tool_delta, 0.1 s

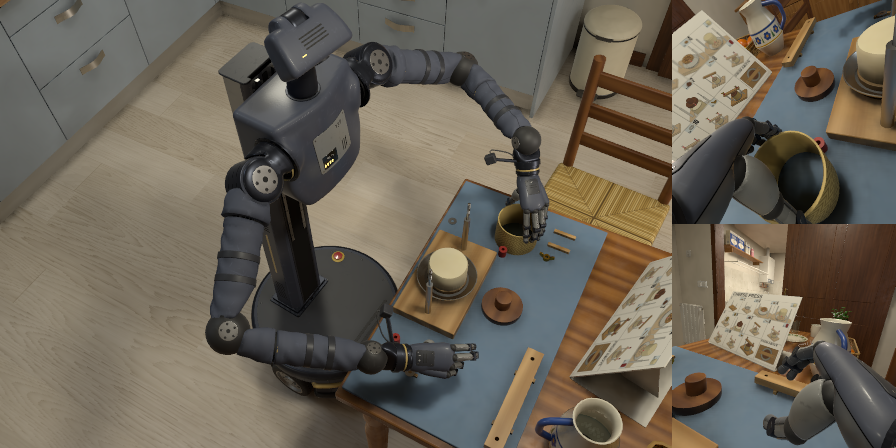R 173 1403 692, 58 70 41, 81 -45 -38, 54, tips 15 12 124, 23 81 125, 6 81 125, -10 40 66, -21 39 59. L 378 1442 1077, -12 99 -3, -25 0 97, 96, tips 15 18 121, 21 -110 122, 4 -110 124, -13 -110 120, -27 -100 104. Base. Camera 2295, -6 79 60, 100 8 0

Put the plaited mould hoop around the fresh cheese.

R500500500t500500500i500500500m500500500r500500501l500500500 L500500500t500495502i500505502m500504501r500506501l499498499
